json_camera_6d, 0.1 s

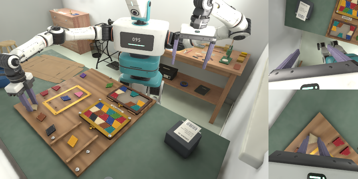R -528 85 813, -2 79 61, 5 -61 79, 38. L 250 -120 724, -2 79 61, -96 -18 20, 128. Base. Camera 602, 2 -79 -61
{"right": {"position": [-0.528, 0.085, 0.813], "rotation": [-0.998, -0.045, 0.032, 0.053, -0.613, 0.788], "gripper": 0.038}, "left": {"position": [0.250, -0.120, 0.724], "rotation": [-0.274, 0.583, -0.765, -0.962, -0.183, 0.204], "gripper": 0.128}, "base": [0.000, 0.000, 0.000]}

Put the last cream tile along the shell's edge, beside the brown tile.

{"right": {"position": [-0.528, 0.085, 0.813], "rotation": [-0.999, -0.045, 0.031, 0.052, -0.613, 0.789], "gripper": 0.036}, "left": {"position": [0.250, -0.120, 0.724], "rotation": [-0.274, 0.583, -0.765, -0.962, -0.183, 0.204], "gripper": 0.128}, "base": [0.000, 0.000, 0.000]}
